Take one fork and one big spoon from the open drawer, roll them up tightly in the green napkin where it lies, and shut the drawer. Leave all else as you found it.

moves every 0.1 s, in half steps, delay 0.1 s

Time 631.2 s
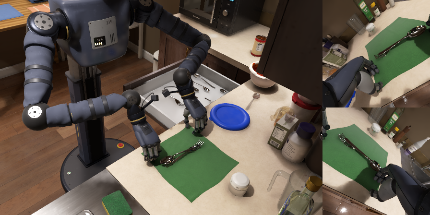C539 R504706434500600500566500425028t515525624i521568625m504568625r488569622l473571609e411661427 L546706470500600500434500575029t515475624i521431625m504431625r488431622l472428610e559654565

R498508499
Rt500499500
Rt500504500i500496500m500497500r500496500l500496500 Lt501495500i500504500m500504500r500505500l500504500
Rt500505500m500496500r500495500l500495500 Li500505500l500505500
Ri500495500m500496500r500495500l500495500 Lt501495500i500505500m500505500r500506500l500506500
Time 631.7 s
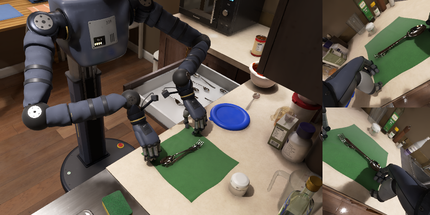C539 R504706434500600500566500425026t515526624i521567625m504567625r488567622l473569609e410661427 L546706470500600500434500575025t515473624i521433625m504433625r488433622l472430610e559654564

Rt500505500i500495500m500496500r500495500l500495500 Lt500495500i500505500m500505500r500506500l500506500
Rt500505500i500495500m500496500r500495500l500495500 Li500505500r500506500l501506500
Rt500505500i500495500m500496500r500495500l500495500 Lt500496500i500505500m500505500r500506500l501506500
Rt500506500i500495500m500496501r500495500l500495500 Lt500495500i500505500m500505500r500506500l500506500
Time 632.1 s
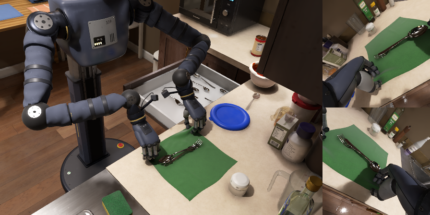C539 R504706435500600500567500425018t515529625i521562625m504562625r488562622l472564609e410661427 L546706470500600500434500575015t515469624i521438626m504438625r488440622l472437610e559654564

Rt500507500i500495500m500496501r500495500l500495500 Lt500495500i500505500m500505500r500506500l500506500
Rt500507499i500494500m500495500r500495500l500495500 Lt500495500i500506500m500505500r500506500l500506500
Rt500508500i500494500m500494500r500494500l500495500 Lt500495500i500506500m500505500r500506500l500506500
Rt500507500i500494500m500494500r500494500l500494500 Lt500494500i500506500m500505500r500506499l500506499
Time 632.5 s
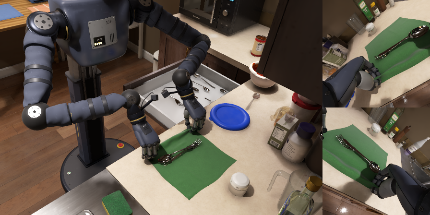C539 R504706435500600500566500425007t515534625i521556626m504557626r488555622l472557609e410661427 L546706470500600500434500575005t515464625i521444626m504444625r488447622l472445610e559654564

Rt500506500i500494499m500495500r500494500l500494500 Lt500493499i500507498m500505500
Rt501509499i500494498m500494499r500495500l501495500 Lt501497499i500505499m500505500
Rm500494500 Lt501495499m501501500
Rt501509497m500498499 Lt502487496i499509497m501501499
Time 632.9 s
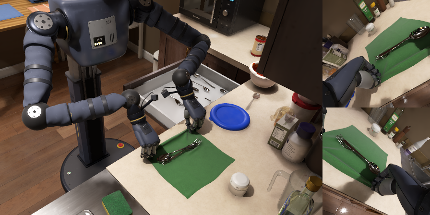C539 R504706435501600500567500425000t514538626i521551626m504551626r487548622l472550610e410661427 L546706470500600500434500575000t514463625i522446627m503450626r487453621l472450609e559654564

Rt502517494i499491497m500497498 Lt502480494i499511496m501503498
Rt503525490i498487495m501495496 Lt503476491i498513495m500505497
Rt503526490i498486495
R501506496 L504504498i498514494m500506497
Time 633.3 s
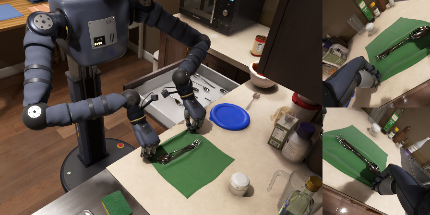C539 R504706435500600500567500425000t515539626i522550626m504549625r488547622l473549609e410661427 L546706470500600500434500575000t515460625i521448626m504450625r487453621l472451609e559654564

R505490494504500505500m500494497 L508488496505500504500
R508472489509500509500 L511470491510500507500
R511464485513500512500 L515464486513500512500t504477491
R509470484515500513500 L514470488515500513500
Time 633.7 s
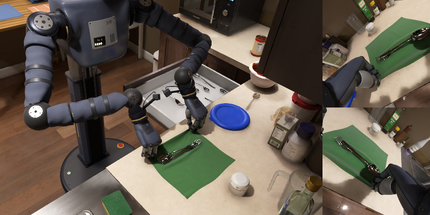C539 R505703433497600503566504425000t514540626i523549625m504550625r488547622l473549609e412659426 L547703469497600503434495575000t513459625i519447626m503450625r487453621l472451609e560653563

R505484489509500509500 L507482493510500507500
R501494496 L504494498
hold
hold
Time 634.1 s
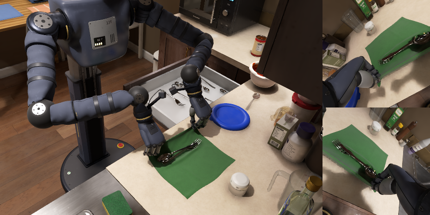C539 R507699432491599510566514426000t514540625i523549625m504550625r488547622l473549609e416656425 L549699467491599511435486574000t513459625i519447626m503449625r487453621l472451609e561650558

R505498486509500509500 L512498487510500507500
R514498473517500514500t503522491i497489495 L525496471518500516500t504480492i501514495m501505498
R523502465520500520500t502521492i497490496m500495497 L534496460522500518500t503481493
R524506463524500522500t502520492 L536500457525500520500t503482493i500513495
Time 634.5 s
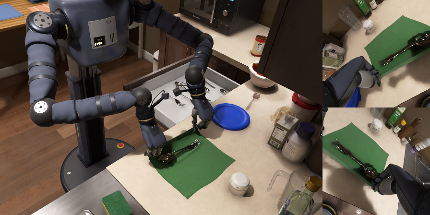C539 R508698430486598517565522427000t514540625i523549625m504550625r488547622l473549609e419655425 L551698464485597517436477573000t514459625i520447626m503449625r487453621l472451609e560649553

R527508463524500522500t502519493i497491496m501495498 L536508457525500523500
R527516463524500522500m501495498 L533518457524500522500t502483494
R522522466522500518500t503518494 L528526464520500517500i499512496
R517522473515500513500 L521526474516500512500
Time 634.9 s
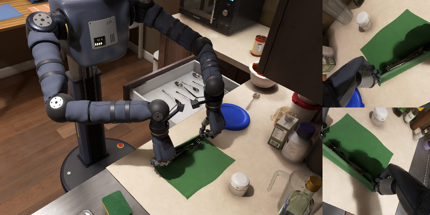C539 R514700422469589534559546434000t514540625i521549625m504550625r488547622l473549609e433650428 L558700455469589535442454567000t515459625i521447626m504450625r487453621l472451609e555646536

R509514484507500507500 L512516487508500506500m500504498
hold
Lt501484494i498511496
hold
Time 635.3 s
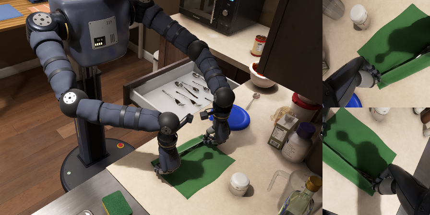C539 R516703419464584541556555438000t514539626i521549625m504549625r488547622l473549609e441648432 L560703452463584541445445563000t515459625i522448626m503450625r487453621l472451609e550645527

Rt502517494i499492497m501496498
Rt502516494i499493497m501497498r500501500 Lm501503498
Rt502509496i500499499m500502499r499506500l498505501 Lt501491496i500505498m501498499r499495501l499495501
R498500499t501496499i500511501m500512500r500513500l497515501 Lt501505499i500492500m500488500r500489501l500490501
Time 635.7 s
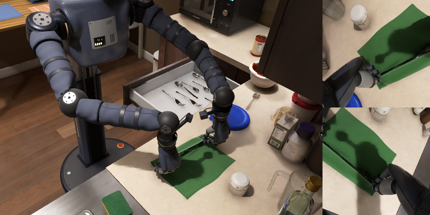C539 R516703419464584541556554437000t514539626i521549625m504549625r488547622l473549609e440648431 L560703452464584541445446563000t515460625i521448626m503450625r487453621l472451609e550645527

Rt501488499i500516501m500518501r499523502l499520500 Lt500515500i500485501m500482501r500480501l500480501
Rt501485499i500518500m500516500r500516500 Lt500517500i499483500m500484501r500483500l501484500
Rt500489500i500513499m500509500r501508499l501507499 Lt500512500i500489499r500489499l501491499
Ri500506499r501502498l501504499 Li500497499l501496499
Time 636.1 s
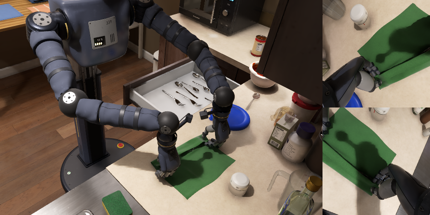C539 R516703419464584540556554437020t515529624i521563626m504566626r487567623l471568610e440648431 L560703452464584541445446563022t515471625i521435627m504434626r487435622l472433610e551645527

Lt500501500i500500499
Rl501502500 Ll500498500
hold
R501498498 L501498498
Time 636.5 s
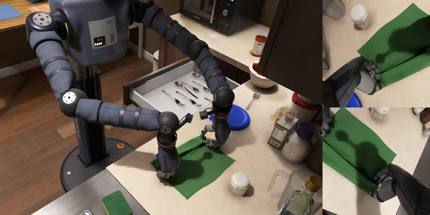C539 R516703419464584540556554437030t515524625i521569625m504569625r488569621l472571609e440648431 L560703452464584541445446563030t515476624i521431625m504431626r487431621l473429609e551645527

R509490491494500495500 L510490490493500493500
R518482481485500487500 L517480480485500487500
R523478475478500479500e482490484 L522478476478500482500e518488516
R527478470475500477500 L527478473475500477500e518490520
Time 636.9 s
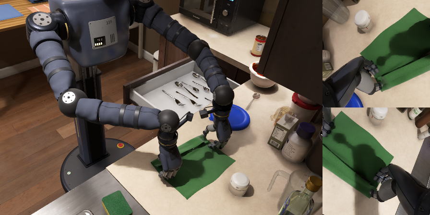C539 R518701417468588536559548435030t515524625i521569625m504569625r488569621l472572609e440648431 L562701450468588536442452566030t515476624i521431625m504431626r487431621l473429609e551644528

R533482465473500476500 L531482468473500476500
R540488458473500476500 L533488465472498477500
R548498451473502476500 L538498461472500477500
R553504450475500477500 L544504460475500477500
